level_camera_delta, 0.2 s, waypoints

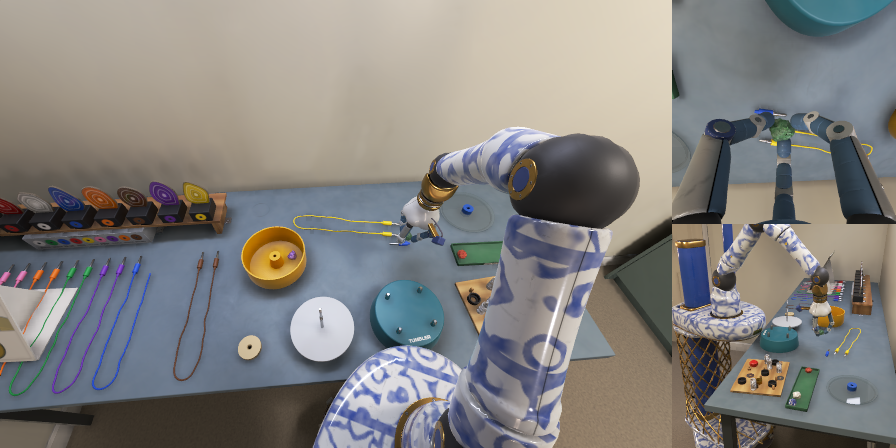R 199 647 461, -14 99 4, -95 -15 26, 24, tips 0 -21 146, 15 9 146, -18 11 146. Base. Head 19 52. Camera 753, 0 79 61, 100 0 0

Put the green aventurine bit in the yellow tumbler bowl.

R444495497498510503485t500504498i496498498m505497498 B500500500
